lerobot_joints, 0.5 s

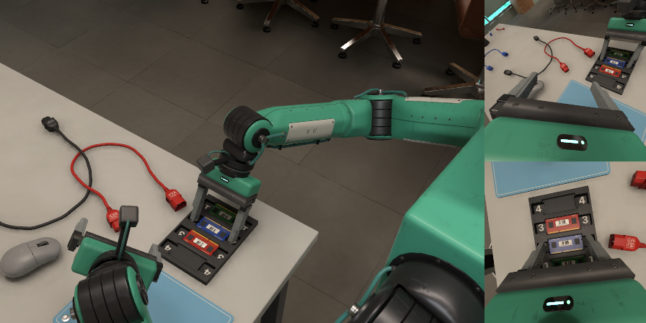R joints 56 14 -65 102 -110 81 -22, 500 109 820, -6 50 -87, 99 13 1, 82. L joints 11 32 18 132 66 -88 138, 518 313 958, 68 -51 -53, -73 -53 -43, 110. Torso joints 541. Camera 41 581 1669, 45 -54 -71, -75 -66 3
{"right_j1.pos": 56.3, "right_j2.pos": 14.4, "right_j3.pos": -65.2, "right_j4.pos": 102.0, "right_j5.pos": -109.9, "right_j6.pos": 81.1, "right_j7.pos": -21.7, "right_grip.pos": 75, "left_j1.pos": 11.3, "left_j2.pos": 32.2, "left_j3.pos": 18.0, "left_j4.pos": 132.3, "left_j5.pos": 66.3, "left_j6.pos": -88.3, "left_j7.pos": 138.0, "left_grip.pos": 100, "t1.pos": 540.5}

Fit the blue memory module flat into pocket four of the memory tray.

{"right_j1.pos": 56.3, "right_j2.pos": 14.4, "right_j3.pos": -65.0, "right_j4.pos": 102.0, "right_j5.pos": -109.6, "right_j6.pos": 81.1, "right_j7.pos": -21.7, "right_grip.pos": 58, "left_j1.pos": 11.3, "left_j2.pos": 32.2, "left_j3.pos": 18.0, "left_j4.pos": 132.3, "left_j5.pos": 66.3, "left_j6.pos": -88.3, "left_j7.pos": 138.0, "left_grip.pos": 100, "t1.pos": 540.5}
